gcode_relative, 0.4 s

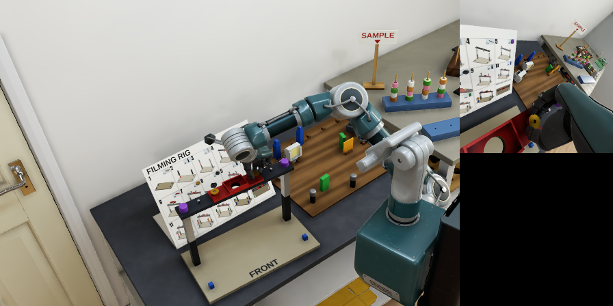R 512 38 1051, 1 1 -100, 23 -97 0, 18, tips 15 30 124, 24 62 125, 6 64 126, -10 43 56, -22 42 51. Base. Camera -286 852 2085, 57 -52 -64, -73 -67 -11

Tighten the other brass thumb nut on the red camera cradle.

G91 G1 X0.0 Y0.2 Z0.5 A0.1 B-0.1 C-13.8 S3.5
M100 (thumb) -0.1 -1.0 0.4
M100 (index) 0.5 2.2 0.9
